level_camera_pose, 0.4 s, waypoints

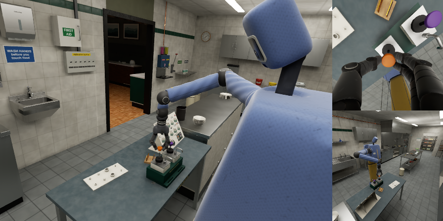R 9 670 1106, 0 100 0, 98 0 21, 27, tips 0 -25 176, 15 24 178, -15 25 178. Base. Camera 921, 3 34 94, 100 -8 0
R502668527500600500598500521027t500500500i500500500m500500500 B500500500

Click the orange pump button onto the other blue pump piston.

R502670527500600500598500521013t500515495i500487496m500489497
